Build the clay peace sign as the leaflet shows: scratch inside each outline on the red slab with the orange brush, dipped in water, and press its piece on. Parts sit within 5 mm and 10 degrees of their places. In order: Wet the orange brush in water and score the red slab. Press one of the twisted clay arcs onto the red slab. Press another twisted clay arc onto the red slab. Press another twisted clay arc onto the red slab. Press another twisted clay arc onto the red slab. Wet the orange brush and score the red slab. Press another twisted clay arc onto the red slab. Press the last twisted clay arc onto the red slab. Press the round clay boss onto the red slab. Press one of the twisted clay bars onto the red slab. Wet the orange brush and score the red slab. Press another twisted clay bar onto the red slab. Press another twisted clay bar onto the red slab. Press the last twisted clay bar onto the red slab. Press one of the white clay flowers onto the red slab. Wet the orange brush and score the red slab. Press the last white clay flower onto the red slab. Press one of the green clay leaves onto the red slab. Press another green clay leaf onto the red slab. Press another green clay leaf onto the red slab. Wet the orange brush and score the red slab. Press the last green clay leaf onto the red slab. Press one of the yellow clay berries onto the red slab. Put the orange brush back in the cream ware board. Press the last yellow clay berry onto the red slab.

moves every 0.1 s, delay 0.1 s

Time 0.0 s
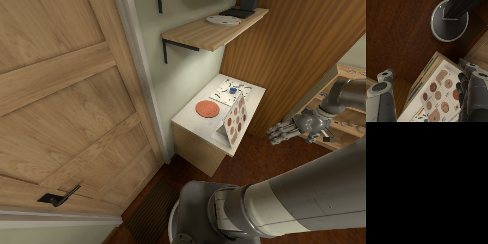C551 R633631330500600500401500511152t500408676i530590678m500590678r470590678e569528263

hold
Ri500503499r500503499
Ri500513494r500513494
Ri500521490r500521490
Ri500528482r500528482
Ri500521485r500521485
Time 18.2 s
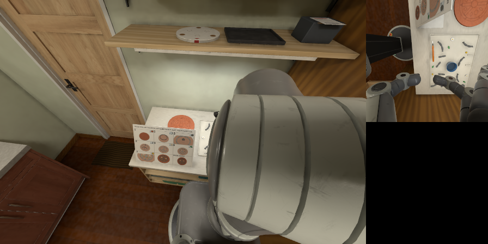C551 R559636340500600500519500598026t500474658i530624658m500524660r470624658e518526261

hold
B500500500
Re508498497
Re513497495
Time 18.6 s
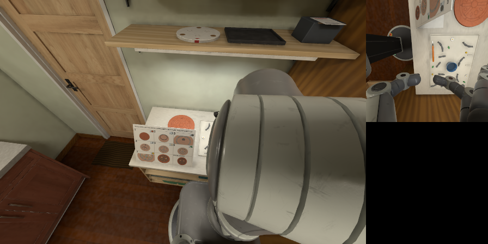C551 R559636340500600500519500598026t500474658i530624658m500524660r470624658e519525260

Re513497496
Re511498496
hold
hold
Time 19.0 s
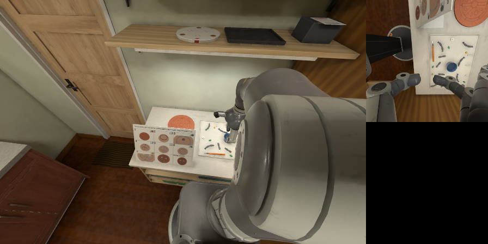C551 R559636340500600500519500598026t500474658i530624658m500524660r470624658e523525259

hold
hold
R500503500
R500510500e503508499
R500518500e503517499
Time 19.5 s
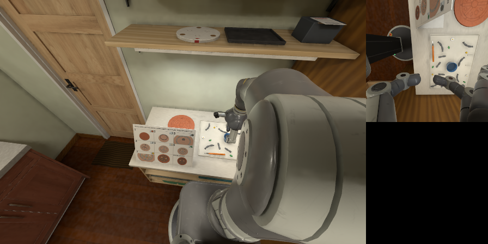C551 R559637340500600500519500598026t500474658i530624658m500524660r470624658e524524259

R500523500e502521500
R500524500e502520501
R500522500e501520501
R500517500e498520499
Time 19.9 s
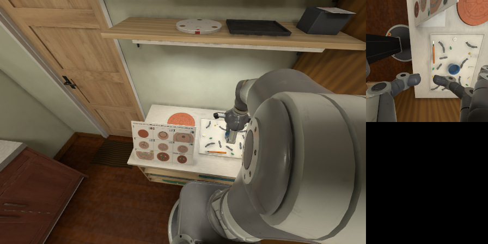C551 R559638340500600500519500598026t500474658i530624658m500524660r470624658e525524259

R500510500e495518497
hold
hold
hold
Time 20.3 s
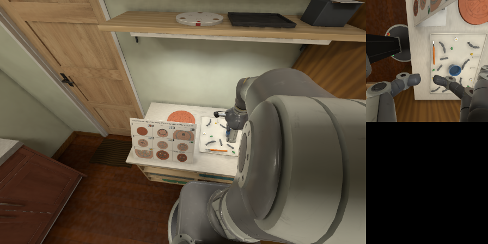C551 R559636340500600500519500598026t500474658i530624658m500524660r470624658e524524258

hold
hold
R501506502500502500500
R502513506500504500500
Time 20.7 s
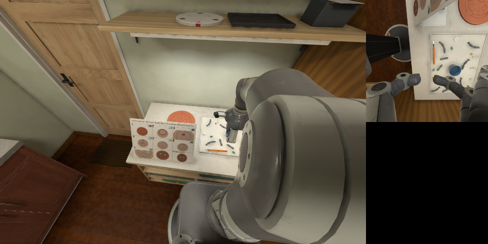C551 R559637341500600500520500598026t500474658i530624658m500524660r470624658e525524259

R503523512500508500500
R504532517501512500500
R504536518501513500500
R504536518501513500500e556507527
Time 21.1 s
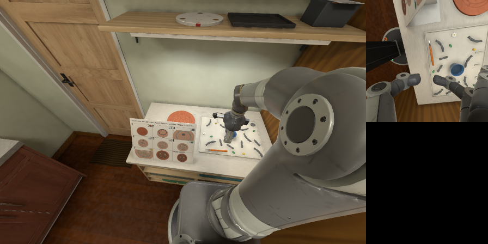C551 R561650347500600499536501593026t500474658i530624658m500524660r470624658e546524268

R503537519502514499500
R503539518502519499500
R503539517502524499500
R503536514502529499500
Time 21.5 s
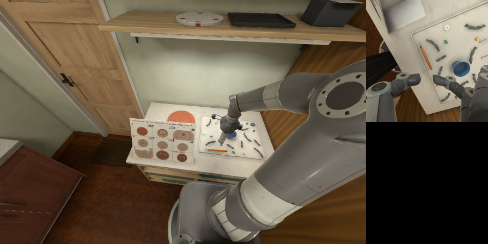C551 R562667355501600500561499579026t500474658i530624658m500524660r470624658e565530283

R502531509502533498500
R501524503502535498500
R500517499502536498500
R500513497502536498500
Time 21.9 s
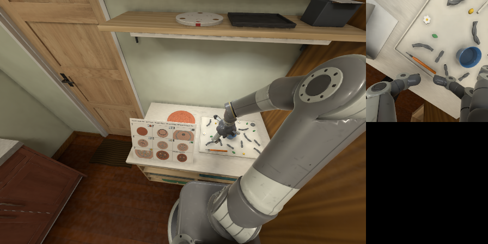C551 R563678357503600501593497538026t500474658i530624658m500524660r470624658e565534293

R500511496501535498500
R500510496500535498500e493502509
R499509496500535498500e494502509
R499510495500535498500
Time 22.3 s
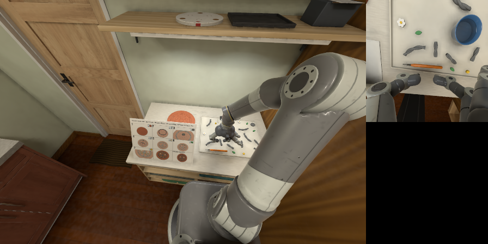C551 R563683355506600499599494484026t500474658i530624658m500524660r470624658e562535297

R499510495500534498500
R500510496500534498500
R500510496499535498500
R500510496499535499500
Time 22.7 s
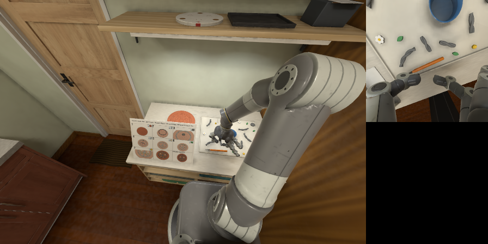C551 R562688353506600494576491436026t500474658i530624658m500524660r470624658e558536302

R500510496499535499500e498505510
R500510496499535499500e499505510
R500510495499535499500
R499510495499533499500e491505511
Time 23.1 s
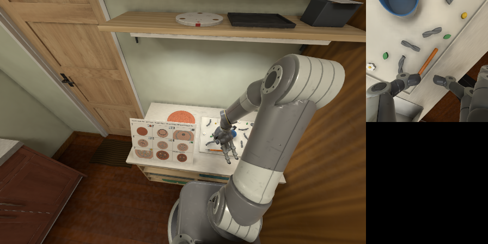C551 R562692351503599490531489406026t500474658i530624658m500524660r470624658e557539307

R499509496499531500500e485505511
R500507497499525500500e484504510
R501504498499516500500e488503507
R501502499500508500500
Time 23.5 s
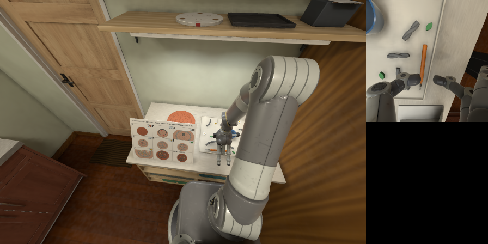C551 R562695349499599488494488401026t500474658i530624658m500524660r470624658e551540311

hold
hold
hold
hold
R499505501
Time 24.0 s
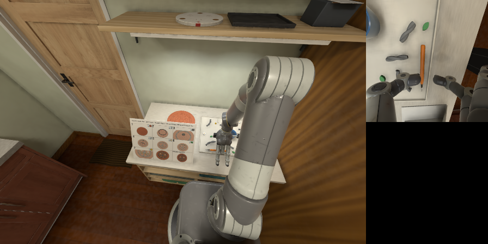C551 R562695349499599488492488401026t500474658i530624658m500524660r470624658e551540311

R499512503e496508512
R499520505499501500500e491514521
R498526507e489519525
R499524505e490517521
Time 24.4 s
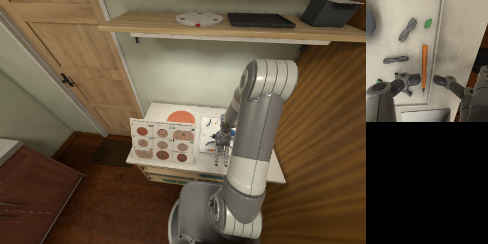C551 R562704351499599487491487401026t500474658i530624658m500524660r470624658e548546319

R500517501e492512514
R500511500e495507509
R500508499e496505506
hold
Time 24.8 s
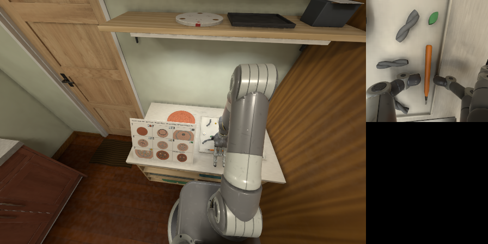C551 R562708352499599487491487401026t500475657i530624658m500524658r470624658e545550324

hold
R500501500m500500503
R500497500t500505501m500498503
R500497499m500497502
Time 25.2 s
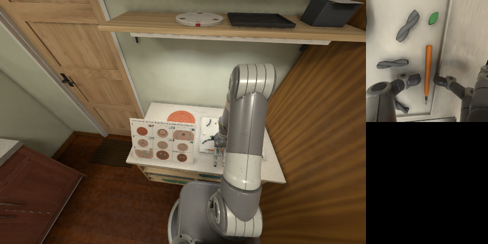C551 R562708352499599487491487401026t500475658i530624658m500524660r470624658e545549323

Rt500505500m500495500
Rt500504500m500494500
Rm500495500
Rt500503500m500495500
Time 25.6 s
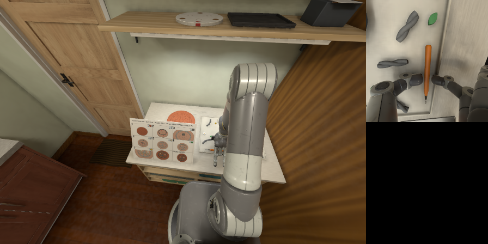C551 R562707352499599487491487401015t500480658i530624658m500518660r470624658e545549323

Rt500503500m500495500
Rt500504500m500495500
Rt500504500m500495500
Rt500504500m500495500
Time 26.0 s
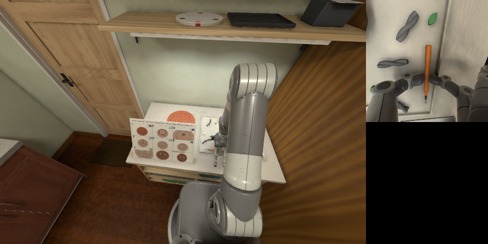C551 R562707352499599487491487401006t500483659i530624658m500513660r470624658e545549323

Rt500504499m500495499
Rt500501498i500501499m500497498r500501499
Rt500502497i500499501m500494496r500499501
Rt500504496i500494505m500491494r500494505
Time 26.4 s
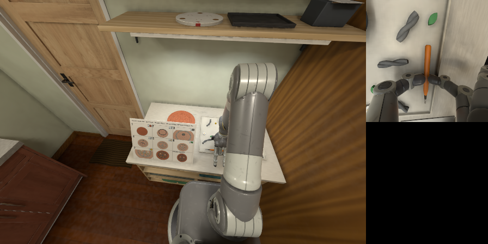C551 R562707352499599487491487401005t500484658i530623658m500512661r470623658e545549323

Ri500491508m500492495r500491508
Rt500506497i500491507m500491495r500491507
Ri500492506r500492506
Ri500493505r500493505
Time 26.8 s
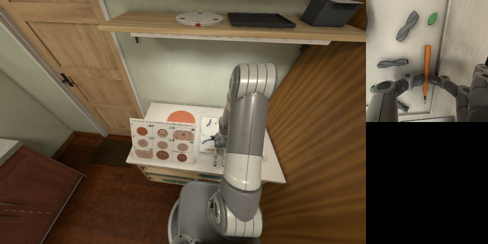C551 R562707352499599487491487401005t500484658i530611668m500512660r470611668e545549323

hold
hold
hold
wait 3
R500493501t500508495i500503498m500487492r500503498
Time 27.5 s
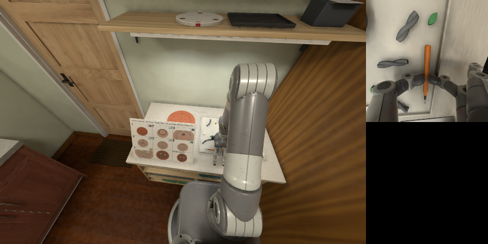C551 R562707352499599487491487401005t500484658i530606671m500512660r470606671e545549323

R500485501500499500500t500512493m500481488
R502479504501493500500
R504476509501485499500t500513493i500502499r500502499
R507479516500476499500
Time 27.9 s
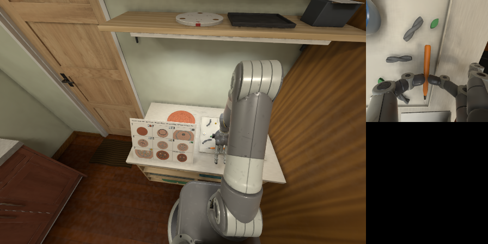C551 R563699354501599489502489401004t500484659i530607671m500511660r470607671e543544317

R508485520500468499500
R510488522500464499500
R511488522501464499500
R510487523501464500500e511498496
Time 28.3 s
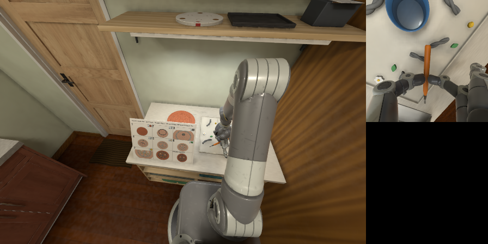C551 R567693363508599491552489415004t500484659i530608670m500512661r470608670e545543315

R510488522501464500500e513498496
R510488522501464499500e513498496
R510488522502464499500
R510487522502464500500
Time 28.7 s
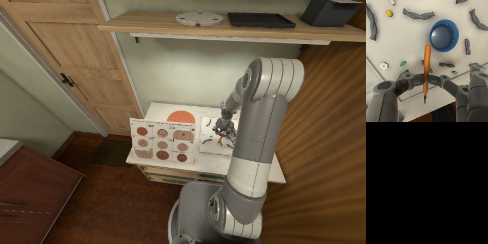C551 R572687373511599498589489456004t500484659i530608670m500512661r470608670e551542313

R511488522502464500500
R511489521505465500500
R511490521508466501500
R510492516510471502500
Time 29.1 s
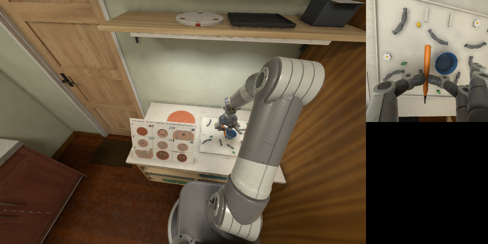C551 R576682383509599511599490508004t500484659i530608670m500512661r470608670e559541310

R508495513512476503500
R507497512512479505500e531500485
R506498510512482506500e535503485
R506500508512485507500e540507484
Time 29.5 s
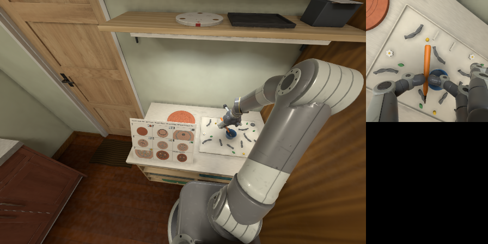C551 R579681389497596529591491539004t500484659i530608670m500512661r470608670e572541304

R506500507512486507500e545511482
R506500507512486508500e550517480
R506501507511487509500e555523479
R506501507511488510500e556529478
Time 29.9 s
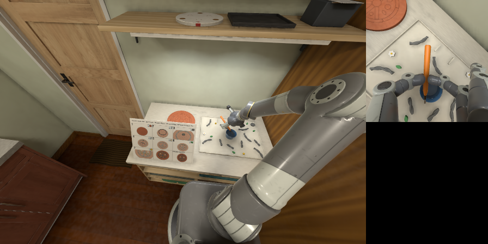C551 R581680393480589542582492557004t500484659i530608670m500512660r470608670e591547296

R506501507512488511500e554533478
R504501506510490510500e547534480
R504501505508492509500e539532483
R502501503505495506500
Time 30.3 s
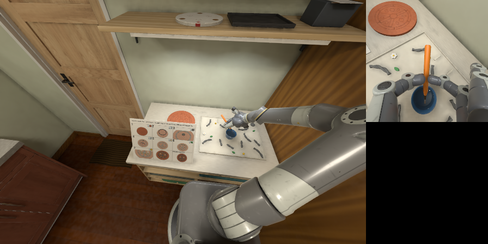C551 R583680396462578549572492569004t500484659i530608670m500512660r470608670e610560288

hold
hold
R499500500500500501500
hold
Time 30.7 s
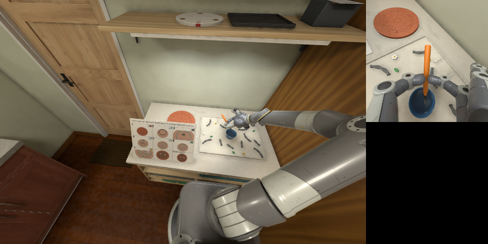C551 R583680396459576550571493570004t500484659i530608670m500512660r470608670e613563287

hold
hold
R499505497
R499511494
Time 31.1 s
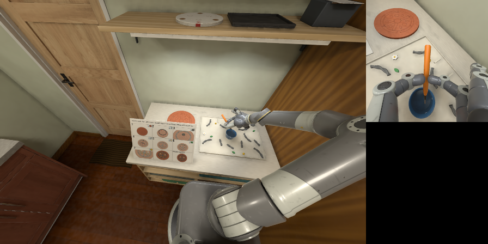C551 R583681396459576550571493570004t500484659i530608670m500512660r470608670e613563287

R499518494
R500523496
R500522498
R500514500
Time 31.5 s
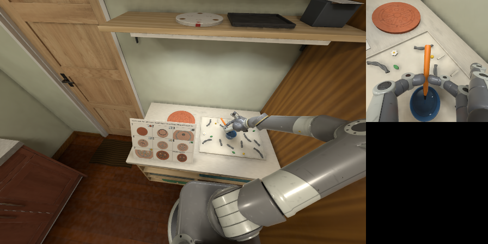C551 R583690394458576550571494570004t500484659i530608670m500512660r470608670e617569288

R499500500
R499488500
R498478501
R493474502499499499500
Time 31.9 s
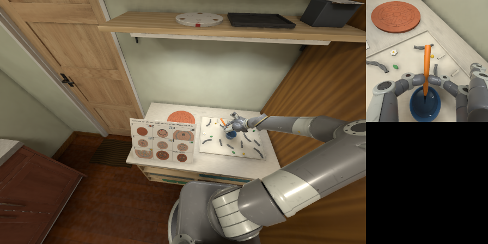C551 R583686394459576550571493570004t500484659i530608670m500512660r470608670e615566287

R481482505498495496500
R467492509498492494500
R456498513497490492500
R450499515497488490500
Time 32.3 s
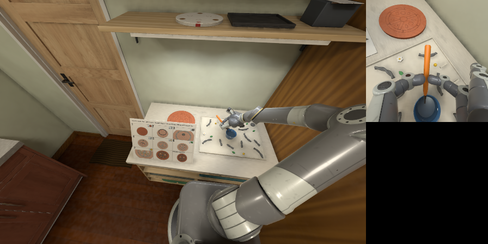C551 R570682397460581543563490577004t500484659i530608670m500512660r470608670e603558296

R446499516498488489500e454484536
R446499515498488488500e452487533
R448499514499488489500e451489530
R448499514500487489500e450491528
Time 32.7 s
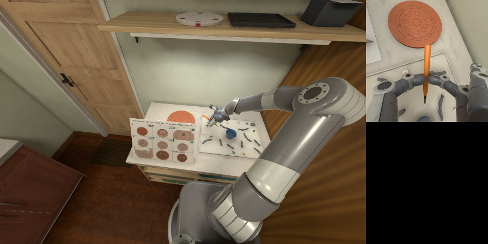C551 R546681404467588534545484588004t500484659i530608670m500512660r470608670e584552311

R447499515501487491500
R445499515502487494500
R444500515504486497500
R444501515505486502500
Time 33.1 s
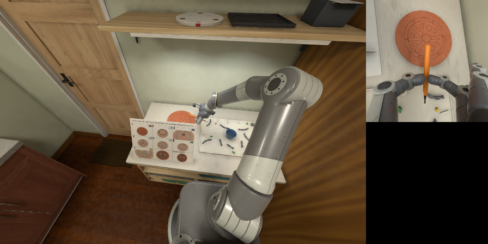C551 R522681411469590530524477594004t500484659i530608670m500512660r470608670e568553321

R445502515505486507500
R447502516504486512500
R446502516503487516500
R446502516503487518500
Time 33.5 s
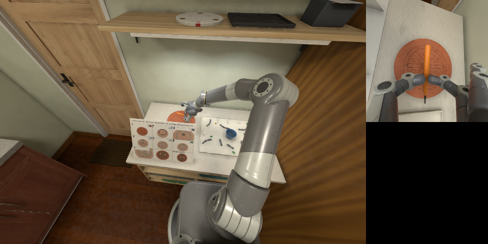C551 R497682418450582526507474596004t500484659i530608670m500512660r470608670e572566331

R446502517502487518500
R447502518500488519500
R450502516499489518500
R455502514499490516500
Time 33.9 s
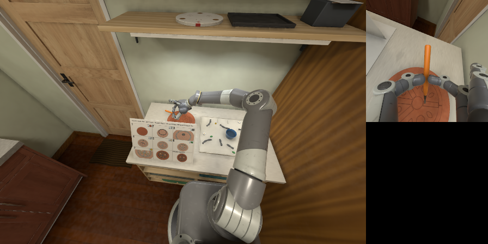C551 R473683425427567514495474597004t500484659i530608670m500512660r470608670e574592343

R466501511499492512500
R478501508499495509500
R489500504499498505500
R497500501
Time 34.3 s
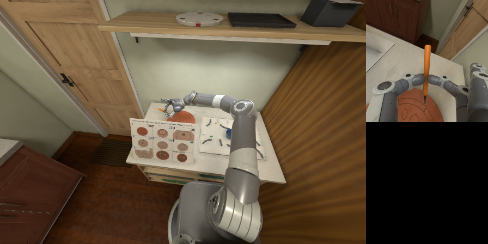C551 R462683428418557505489475596004t500484659i530608670m500512660r470608670e569606348

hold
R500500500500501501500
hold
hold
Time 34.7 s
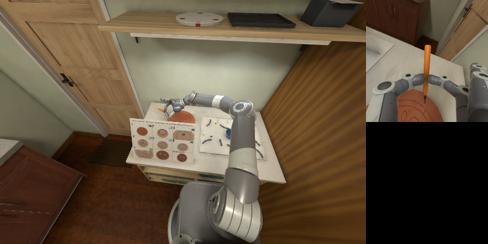C551 R461683428417556506490475596004t500484659i530608670m500512660r470608670e569606348

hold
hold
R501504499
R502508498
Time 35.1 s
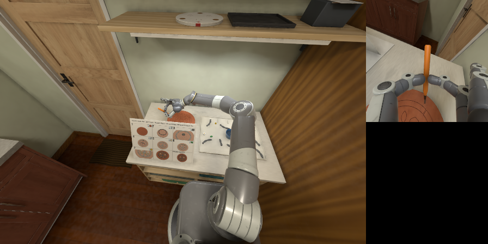C551 R462684428417556506490475596004t500484659i530608670m500512660r470608670e570607349

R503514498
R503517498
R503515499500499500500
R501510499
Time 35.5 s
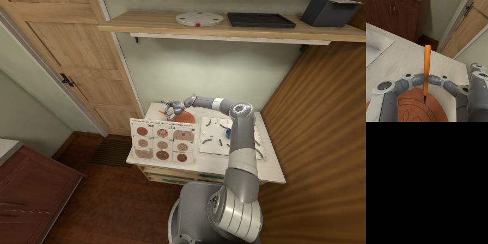C551 R463690427417556506490475596004t500484659i530608670m500512660r470608670e570611349

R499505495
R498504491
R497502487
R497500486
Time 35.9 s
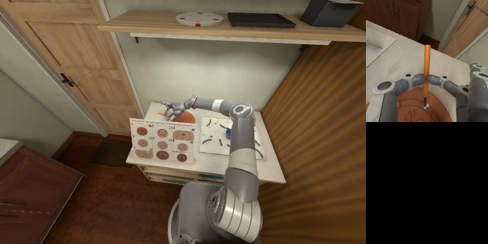C551 R462692424417556505489475596004t500484659i530608670m500512661r470608670e571610348

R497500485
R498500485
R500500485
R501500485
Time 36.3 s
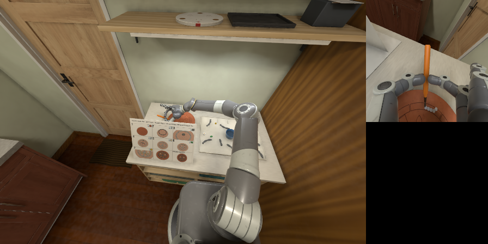C551 R461692418418556506490475596004t500484659i530608670m500512661r470608670e575608347

R502500486
R502499489
R503495495
R504491503
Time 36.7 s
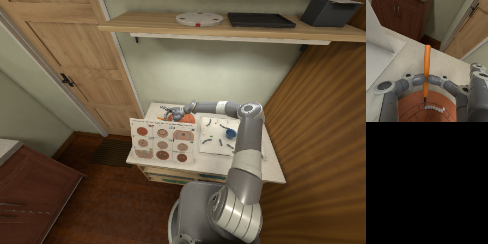C551 R462691413417556506489475596004t500484659i530608670m500512660r470608670e578606345

R511493516e502503499
R519497529
R527500541t500513491i500499500m500481489r500499500
R530500546
